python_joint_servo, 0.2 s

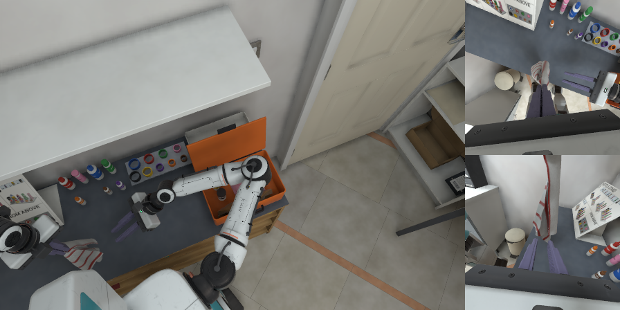R joints 87 65 -103 126 120 -26 -47, 388 -47 188, 13 85 -52, 99 -16 -1, 27. L joints 144 18 -117 94 140 -85 73, 390 65 367, 0 0 -100, 20 -98 0, 2. Torso joints 357. Base. Camera -14 -242 1281, 31 -26 -91, -65 -76 -1
right.servo_j([1.520, 1.136, -1.804, 2.192, 2.092, -0.451, -0.824])
right.gripper.move(0.027)
left.servo_j([2.512, 0.317, -2.034, 1.642, 2.445, -1.483, 1.266])
left.gripper.move(0.002)
torso.move(0.357)
base.move(0.000, 0.000, 0.000)

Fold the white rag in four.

right.servo_j([1.498, 1.123, -1.795, 2.174, 2.103, -0.441, -0.850])
left.servo_j([2.513, 0.314, -2.025, 1.650, 2.446, -1.481, 1.445])
left.gripper.move(0.003)
